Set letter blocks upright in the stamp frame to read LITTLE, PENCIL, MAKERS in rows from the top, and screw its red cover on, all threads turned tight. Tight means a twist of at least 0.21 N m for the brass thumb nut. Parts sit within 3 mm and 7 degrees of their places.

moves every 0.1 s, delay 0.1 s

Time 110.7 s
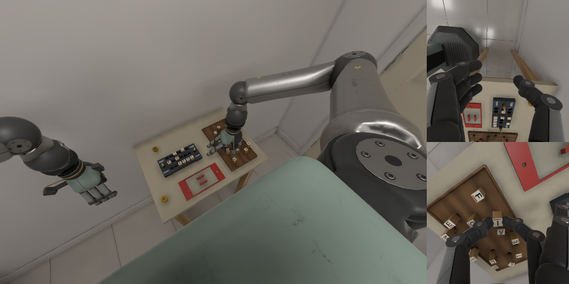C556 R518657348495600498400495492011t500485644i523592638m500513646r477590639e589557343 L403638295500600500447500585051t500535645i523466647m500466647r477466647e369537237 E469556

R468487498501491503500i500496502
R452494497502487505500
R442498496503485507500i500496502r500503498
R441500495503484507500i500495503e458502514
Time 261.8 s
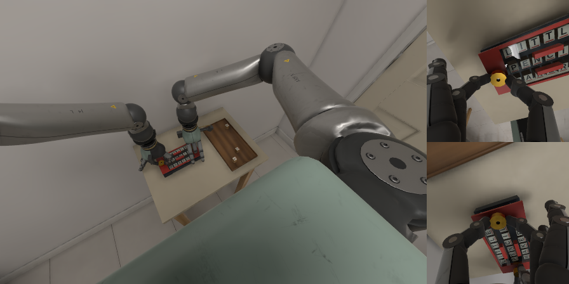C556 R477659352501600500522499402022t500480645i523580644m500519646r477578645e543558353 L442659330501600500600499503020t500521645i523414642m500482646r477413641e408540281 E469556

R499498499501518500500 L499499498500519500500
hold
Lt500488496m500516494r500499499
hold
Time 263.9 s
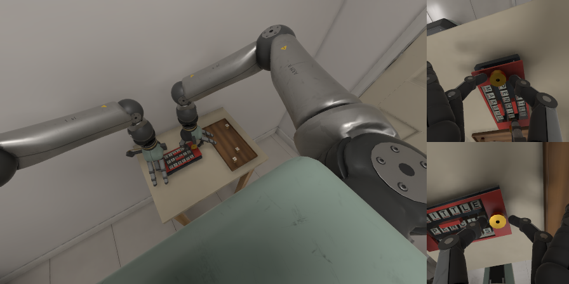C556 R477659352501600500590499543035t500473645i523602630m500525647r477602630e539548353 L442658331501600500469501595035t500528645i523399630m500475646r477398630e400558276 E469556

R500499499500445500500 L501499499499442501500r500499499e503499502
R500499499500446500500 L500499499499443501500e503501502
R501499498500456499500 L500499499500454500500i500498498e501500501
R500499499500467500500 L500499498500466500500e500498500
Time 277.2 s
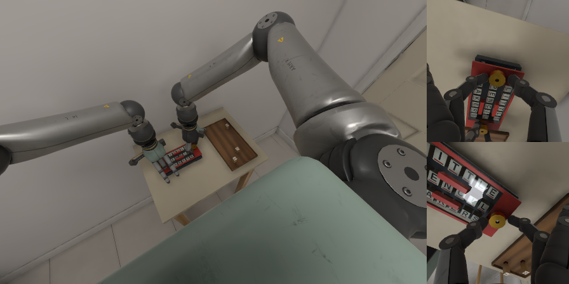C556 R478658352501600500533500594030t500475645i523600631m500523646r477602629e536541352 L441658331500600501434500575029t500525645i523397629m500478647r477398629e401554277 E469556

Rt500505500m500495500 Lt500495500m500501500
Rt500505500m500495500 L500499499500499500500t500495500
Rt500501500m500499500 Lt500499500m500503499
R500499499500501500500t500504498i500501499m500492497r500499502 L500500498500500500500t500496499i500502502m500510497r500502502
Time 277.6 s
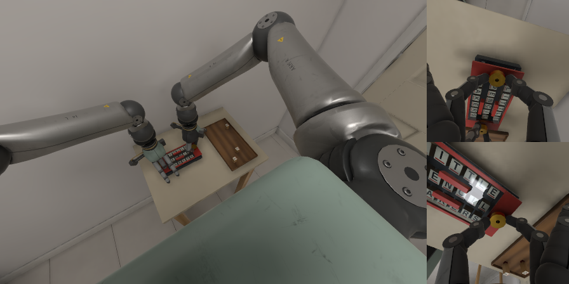C556 R478658352501600500533500595023t500479645i523600631m500520647r477602629e536541352 L441658331500600501433500574025t500521645i523397629m500478647r477398629e401554277 E469556

R500500499500507500500t500509496i500498502m500485494r500496503 L500500498500504500500t500492497i500506505m500517494r500505504
R500500499500515500500t500511496i500495504m500482493r500494505 L500499499500507500500t500489496m500519493r500506505
R500499499500526500500i500493505r500494505 L500499499500507500500i500506505r500506505
R500499499500536500500t500511496i500493505r500494505 L500499499500506500500t500489496i500506505r500506505
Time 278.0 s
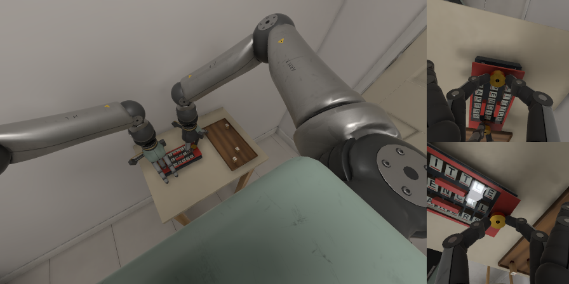C556 R477658352501600499547500588021t500480644i523596635m500518646r477598633e536542352 L441658331500600500438500579021t500520645i523403633m500481646r477402633e402553277 E469556

R500499499501537500500i500493505r500494505 Li500506505m500518494r500507505
R500499499501532500500i500493504r500493505 Lt500489496i500507505r500507504
R500499499500525500500i500494504r500493504 Lt500491497m500515495r500507504
R500498499500519500500i500495503r500493504 Lt500494498m500510497r500507504
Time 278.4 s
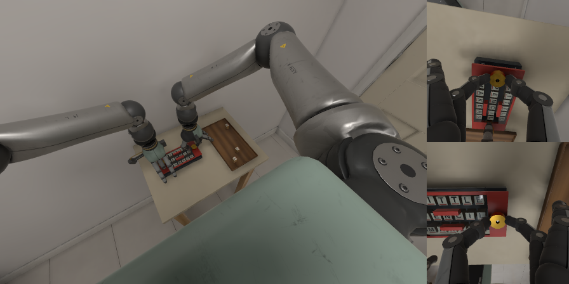C556 R478659352501600500584499554021t500480644i523587641m500518646r477591638e538546353 L442658331500600500441500581021t500520645i523410639m500481646r477411639e402553278 E469556

R500498499500510500500i500495502r500493504 Lt500495499m500508498r500507504
R500499499500503500500i500498501r500493504
Ri500498501r500493503
Ri500496502 Lt500495498
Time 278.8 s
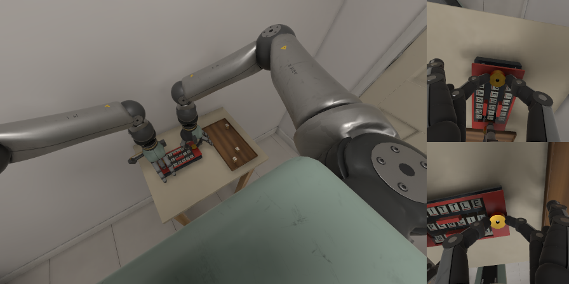C556 R478659352501600499591499542021t500480644i523582643m500518646r477583643e539547353 L442658331500600500441500581022t500521645i523411640m500480647r477417643e402553278 E469556

Rt500514495i500498501m500479491 Lt500494498m500511497r500499500
Rt500522491m500468484r500501500 Lt500490496m500516494r500499500
R500499498501500500500t500525488i500499500m500464480r500501500 Lt500488496i500501500m500519493r500502501
Rm500464480r500499500 Li500501501
Ri500498501r500498501 Lt500488496i500503501m500519493r500503501
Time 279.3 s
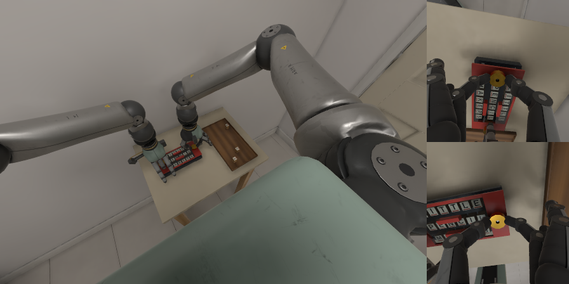C556 R478659352501600500591499542019t500480644i523580644m500518646r477580644e539547353 L442658331500600500441500581021t500520645i523412640m500481647r477417643e402553278 E469556

Li500503502r500503501
Li500500499
R500499499 L500500499
L500500499500501500500
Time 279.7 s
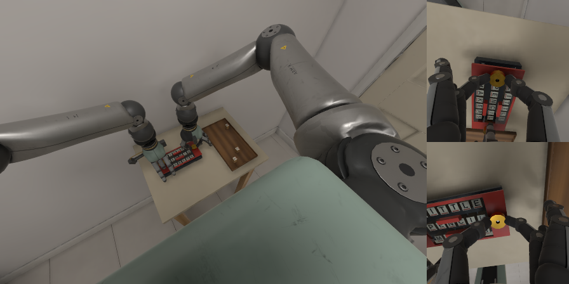C556 R478659352501600500591499542019t500481644i523579645m500518646r477578645e539547353 L442658331500600500441500581021t500520645i523417644m500481647r477422645e402553278 E469556

R500499499500507500500 L500500498500507500500
R500499499500515500500 L500500498500515500500t500487495m500521492
R500499499500527500500 L500500498500527500500t500488496m500519493
R500499499501538500500 L500500498500538500500t500486495m500523491
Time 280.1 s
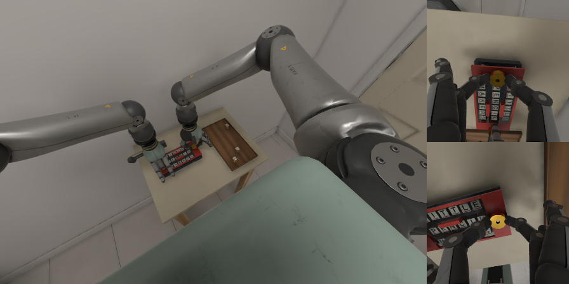C556 R477659352502600500595499532019t500481644i523578645m500518646r477578645e539548353 L442658331500600500451500587020t500520645i523417643m500481647r477422645e402552278 E469556

R499499499501548500500e502509500 L500500498500547500500t500483493m500526488e507486506
R499499498501553501500 L499500498500551500500t500485494i500495497m500522491r500501501
R499499499501547501500 L499500498500544500500t500483493m500525489
R499499499500535501500 L500499498500533500500t500480491m500529486
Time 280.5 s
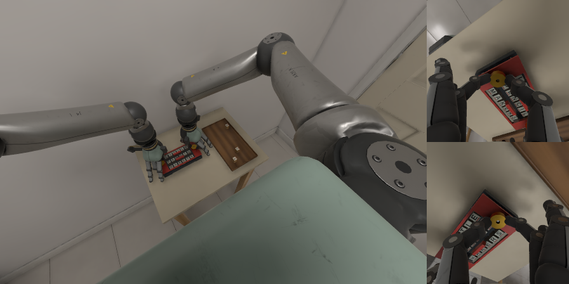C556 R477659352501600500594499466019t500481644i523578645m500518646r477578645e541552353 L441658331500600500515500599020t500520645i523416643m500482646r477422645e405546279 E469556

R499499499500521500500 L500499498500519500500t500478490m500532484
Lt500475488m500535481
Lt500474488m500536480
hold
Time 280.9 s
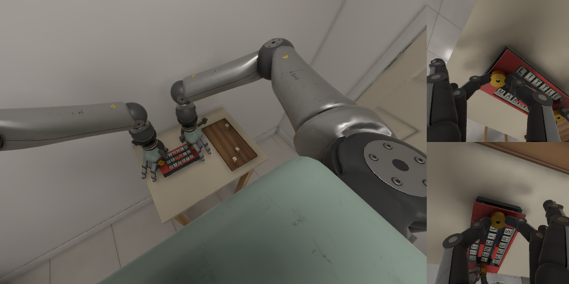C556 R477659352502600500578499437019t500481644i523578645m500518646r477578645e542555353 L441658331499600500544501590019t500520645i523412641m500483646r477423646e406544280 E469556

R500499499500502501500
R499499499500511501500 L500499498501496500500
R499499499500520500500 L500499498501492500500
R499499499500522500500 L500499498501491500500
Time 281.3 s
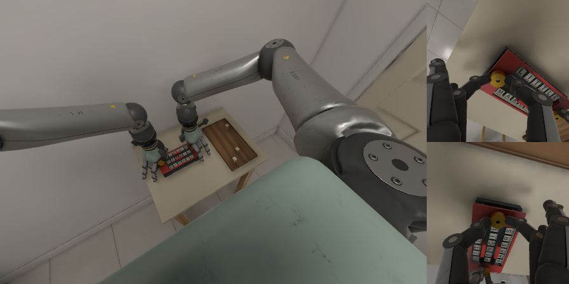C556 R477659352501600499571499430019t500481644i523578645m500518646r477578645e542555353 L441658331499600500540500592019t500520645i523412641m500483646r477423646e406544280 E469556

R499499499500518500500 L500499498500492500500
R499499499500511500500 L499499498500495500500
hold
hold
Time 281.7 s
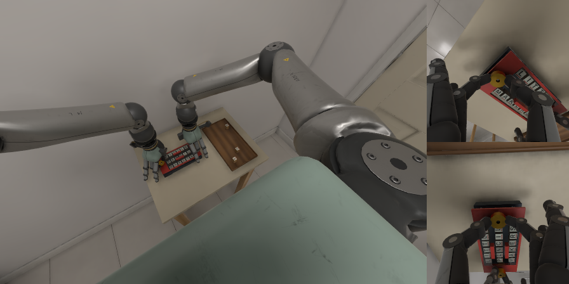C556 R477659352501600499555498417020t500481644i523578645m500518646r477578645e543557353 L441658331499600501532500595019t500520645i523412641m500483646r477423646e405545280 E469556

R499499498500496500500 L499499498500507500500
R499499498500492500500e496496500 L499499498500513500500
R499499499500491501500 L500499498500514500500
R499499498500493501500 L500499498500511500500
